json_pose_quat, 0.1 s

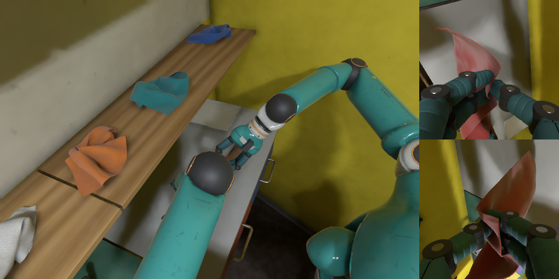R 477 -105 1091, 52 45 -73, -77 -13 -63, 0, tips 0 -3 146, 12 3 146, -12 5 147. L 478 61 1138, 45 -14 -88, 86 -19 47, 0, tips 0 8 145, 12 -3 146, -12 -2 148. Base. Camera 235 281 1659, 40 -58 -71, -86 -51 -7
{"right": {"position": [0.477, -0.105, 1.091], "rotation": [0.360, -0.748, 0.552, -0.079], "gripper": 0.000, "thumb": [0.000, -0.003, 0.146], "index": [0.012, 0.003, 0.146], "middle": [-0.012, 0.005, 0.147]}, "left": {"position": [0.478, 0.061, 1.138], "rotation": [0.199, 0.759, 0.605, 0.137], "gripper": 0.000, "thumb": [0.000, 0.008, 0.145], "index": [0.012, -0.003, 0.146], "middle": [-0.012, -0.002, 0.148]}, "base": [0.000, 0.000, 0.000]}

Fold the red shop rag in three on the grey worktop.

{"right": {"position": [0.479, -0.112, 1.095], "rotation": [0.311, -0.743, 0.584, -0.096], "thumb": [0.000, 0.012, 0.138], "index": [0.012, -0.007, 0.141], "middle": [-0.012, -0.007, 0.142]}, "left": {"position": [0.473, 0.065, 1.127], "rotation": [0.196, 0.725, 0.643, 0.151], "thumb": [0.000, -0.005, 0.139], "index": [0.012, 0.005, 0.142], "middle": [-0.012, 0.010, 0.142]}}
